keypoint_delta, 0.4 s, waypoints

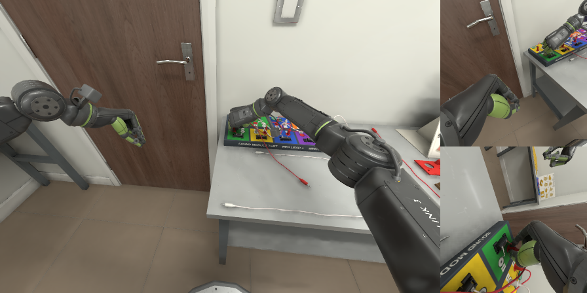R 64 418 576, -11 83 54, -98 -1 -19, 0, tips 12 39 123, 16 57 125, 6 45 63, -10 43 56, -22 42 51. L -238 322 383, 38 92 -7, -19 0 -98, 0, tips 14 -38 125, 18 -50 125, 7 -44 72, -10 -41 64, -21 -40 58. Base. Head 6 42. Camera 466, 0 67 74, 100 0 0

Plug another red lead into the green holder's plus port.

R500502500507500500499501498t500499500i500501500m500500500r500500500l500500500 L500501502501500499501500499t501497499i500498500m500500500r500500500l500500500 B500500500
